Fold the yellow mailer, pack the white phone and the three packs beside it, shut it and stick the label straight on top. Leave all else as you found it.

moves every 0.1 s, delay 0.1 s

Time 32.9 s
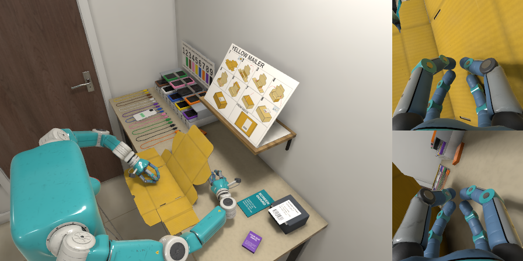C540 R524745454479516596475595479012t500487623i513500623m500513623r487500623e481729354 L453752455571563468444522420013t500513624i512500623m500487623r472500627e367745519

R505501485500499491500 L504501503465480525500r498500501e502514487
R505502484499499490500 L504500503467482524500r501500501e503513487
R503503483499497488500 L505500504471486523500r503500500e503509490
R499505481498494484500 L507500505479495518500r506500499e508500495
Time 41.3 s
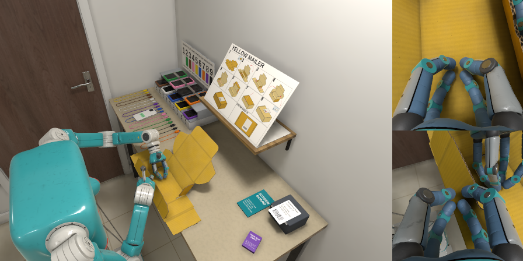C540 R444748447483564575579554471008t500487623i516500624m500508621r487500623e437767360 L460756460530570435454450426014t500513624i512500623m500486624r487500624e378742515

R516505505490492497500i497500499m500508503e537482503 Lm500482505r478500505
R509502502m500509503e517492500
R505502501m500512505
R505502501500499500500m500514506
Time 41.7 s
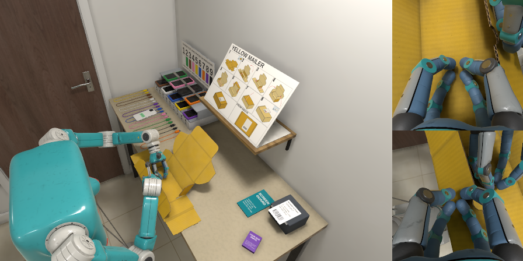C540 R447748447480571568582550472005t500487623i513500623m500506620r487500623e446762362 L460756460530570435454450426014t500513624i512500623m500486624r486500623e378742515

Rm500515506
Rm500517506
Rm500517506 Lm500483505
Rm500519506
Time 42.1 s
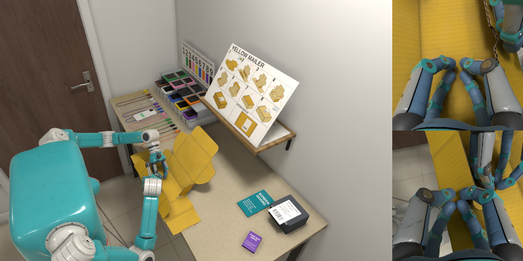C540 R447748447480571568582550473007t500487623i513500623m500507621r487500623e446762362 L460756460530570435454451426014t500513624i512500623m500486624r486500623e378742515

Rm500520506 Lr479500505
Rm500520506
R505503501m500521506
Rm500521506
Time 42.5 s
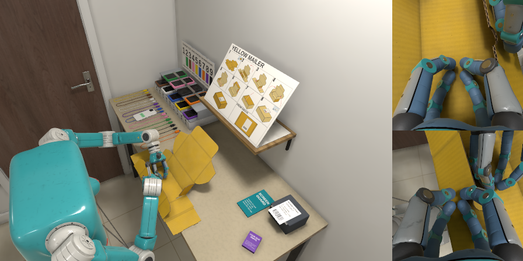C540 R446748447480570568582550473008t500487623i513500623m500509622r487500623e446762362 L460756460530570435454451426014t500513624i512500623m500486624r486500623e378742515

Rm500522506 Lm500484504
hold
R505503501500500500500m500523506
R499502499505504501500m500523505 Lr480500506
